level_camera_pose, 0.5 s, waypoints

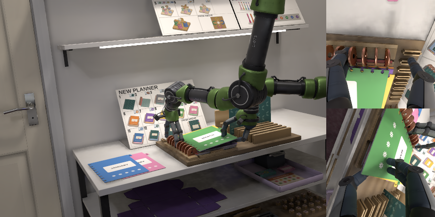R 239 443 1425, -59 73 33, -64 -68 36, 23, tips 0 -19 145, 12 21 147, -12 21 146. L 6 461 1521, -1 100 3, -37 -3 93, 126, tips 0 72 145, 12 -71 146, -12 -74 146. Base. Camera 1295, -2 21 98, 100 8 0
R560611606441573533436432536023t500500500i500500500m500500500 L501615630499600503463497593126t500500500i500500500m500500500 B500500500

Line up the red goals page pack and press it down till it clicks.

R560610606442574533435433536037t500487503 L502616630499600505464495593112i500501501m500511504 B500501500
